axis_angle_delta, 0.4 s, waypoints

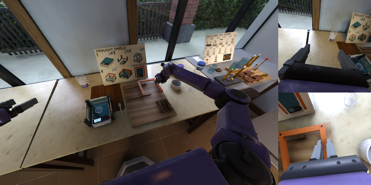R 644 -331 55, 43 9 -90, 3 -100 -8, 17. L 524 441 230, 88 -19 -42, -21 -98 0, 94. Base. Head -16 49. Camera 126 -22 593, 63 -18 -75, -28 -96 0

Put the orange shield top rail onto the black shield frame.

right position: -1.9 5.7 8.4; rotation: -0.96 0.29 0.00 0.5; gripper: 0.0
left position: 0.0 0.0 0.0
head: 0.2 -0.1
